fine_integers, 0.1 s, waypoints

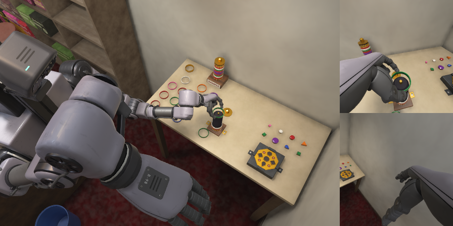R 602 -143 764, 0 0 -100, 100 0 0, 96, tips 15 -12 123, 26 105 124, 5 106 125, -16 106 122, -40 102 103. L 587 417 168, 48 -13 -87, -20 -98 4, 36, tips 16 -11 124, 23 -80 126, 5 -45 63, -12 -43 56, -28 -40 51. Base. Camera 674 -231 1222, -25 46 -85, 94 34 -9
60245,-14316,76416,22214,22214,-2,9600,1500,-1203,12307,2592,10541,12444,500,10632,12533,-1610,10617,12175,-3972,10201,10319,58682,41678,16805,29391,-2769,7693,3626,1581,-1087,12416,2343,-7955,12563,500,-4472,6290,-1181,-4321,5563,-2763,-3966,5145,0,0,0

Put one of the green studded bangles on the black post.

60227,-14279,76368,22218,22210,-1,9600,1499,-1201,12307,2591,10539,12445,500,10631,12533,-1610,10615,12175,-3972,10200,10320,58699,41639,13645,29393,-2775,7753,2117,1677,-2230,12321,2244,-6848,12438,500,-4478,6289,-1161,-4331,5566,-2741,-3971,5140,3,-14,0
